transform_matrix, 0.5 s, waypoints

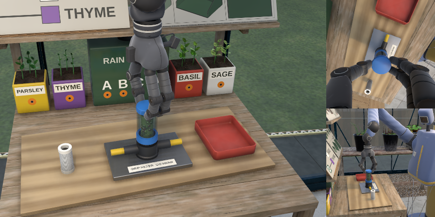R 663 105 170, 0 0 -100, -98 -18 0, 42, tips 0 -32 176, 15 32 178, -15 32 178. Camera -59 382 648, 77 -34 -54, -39 -92 3
matrix: 0.176 -0.984 -0.005 0.663 -0.984 -0.176 0.003 0.105 -0.004 0.004 -1.000 0.170; gripper: 0.042; thumb: 0.000 -0.032 0.176; index: 0.015 0.032 0.178; middle: -0.015 0.032 0.178

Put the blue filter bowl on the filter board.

matrix: 0.925 -0.379 0.001 0.662 -0.379 -0.925 0.009 0.107 -0.003 -0.008 -1.000 0.173; gripper: 0.027; thumb: 0.000 -0.013 0.170; index: 0.015 0.016 0.174; middle: -0.015 0.017 0.174
